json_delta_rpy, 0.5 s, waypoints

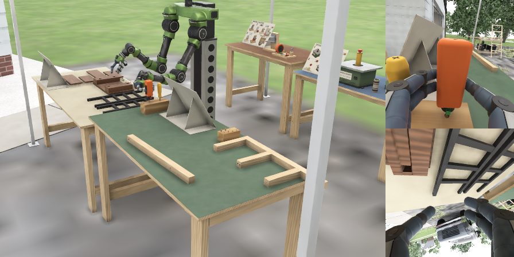R 642 -169 918, 59 43 -69, -39 89 22, 48, tips 0 -33 146, 12 32 147, -12 32 146. L 690 561 962, -5 99 -10, 100 4 -2, 35, tips 0 28 145, 12 -25 146, -12 -25 145. Base. Camera 1887 3076 1815, -49 -79 -38, -85 52 0

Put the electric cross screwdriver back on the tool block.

{"right": {"position": {"x": -0.2, "y": -0.2, "z": 0.1}, "thumb": {"thumb_x": 0.0, "thumb_y": -0.6, "thumb_z": -0.2}, "index": {"index_x": 0.0, "index_y": -0.9, "index_z": -0.7}, "middle": {"middle_x": 0.0, "middle_y": 0.4, "middle_z": 0.1}}, "left": {"position": {"x": -0.3, "y": 0.3, "z": -0.3}, "grip": 0.37, "thumb": {"thumb_x": 0.0, "thumb_y": 7.3, "thumb_z": 0.3}, "index": {"index_x": 0.0, "index_y": -7.6, "index_z": 0.4}, "middle": {"middle_x": 0.0, "middle_y": -7.2, "middle_z": 0.4}}, "base": {"forward": -0.1, "left": 0.2, "turn_left": 0.0}}
